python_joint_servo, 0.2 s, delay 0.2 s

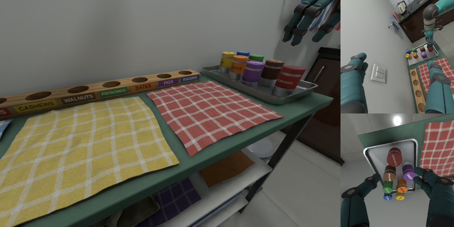R joints -5 80 46 121 -95 98 119, 362 -486 155, 25 -3 -97, 12 99 0, 72, tips 0 -46 146, 12 44 147, -12 44 147. L joints 148 53 -86 94 130 -32 46, 468 -160 499, 25 -87 -43, -78 8 -62, 126, tips 0 75 145, 12 -74 147, -12 -74 147. Torso joints 423. Base. Head -26 34. Camera 181 -39 175, 75 -37 -55, -44 -90 0
right.servo_j([-0.095, 1.391, 0.797, 2.113, -1.663, 1.710, 2.080])
right.gripper.move(0.072)
right.move_thumb(0.000, -0.046, 0.146)
right.move_index(0.012, 0.044, 0.147)
right.move_middle(-0.012, 0.044, 0.147)
left.servo_j([2.581, 0.925, -1.503, 1.643, 2.266, -0.553, 0.800])
left.gripper.move(0.126)
left.move_thumb(0.000, 0.075, 0.145)
left.move_index(0.012, -0.074, 0.147)
left.move_middle(-0.012, -0.074, 0.147)
torso.move(0.423)
base.move(0.000, 0.000, 0.000)
head.move(-0.457, 0.588)

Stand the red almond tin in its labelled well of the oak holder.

right.servo_j([-0.156, 1.253, 0.791, 2.189, -1.811, 1.626, 2.075])
right.gripper.move(0.073)
